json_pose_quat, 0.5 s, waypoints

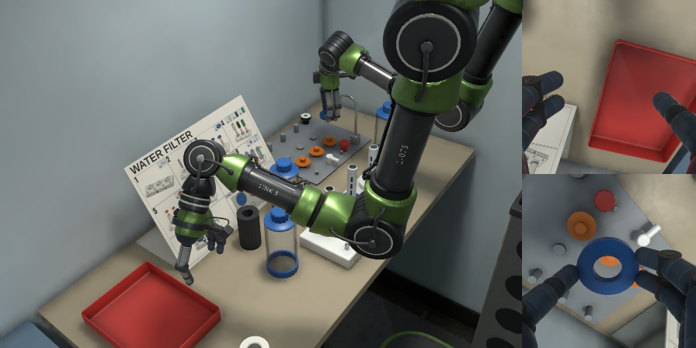R 562 -266 957, -3 2 -100, -76 64 3, 49, tips 0 -35 145, 12 31 147, -12 30 147. L 432 410 970, 1 -4 -100, -16 99 -4, 79, tips 0 49 146, 12 -48 147, -12 -48 147. Base. Camera -190 897 1774, 53 -59 -60, -77 -63 -6
{"right": {"position": [0.562, -0.266, 0.957], "rotation": [0.010, 0.421, -0.907, -0.015], "gripper": 0.049, "thumb": [0.000, -0.035, 0.145], "index": [0.012, 0.031, 0.147], "middle": [-0.012, 0.030, 0.147]}, "left": {"position": [0.432, 0.410, 0.970], "rotation": [0.002, -0.083, 0.996, -0.020], "gripper": 0.079, "thumb": [0.000, 0.049, 0.146], "index": [0.012, -0.048, 0.147], "middle": [-0.012, -0.048, 0.147]}, "base": [0.000, 0.000, 0.000]}

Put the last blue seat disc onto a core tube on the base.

{"right": {"position": [0.380, -0.178, 1.004], "rotation": [0.003, 0.421, -0.907, -0.011], "gripper": 0.034, "thumb": [0.000, -0.026, 0.144], "index": [0.012, 0.024, 0.145], "middle": [-0.012, 0.024, 0.146]}, "left": {"gripper": 0.080}}
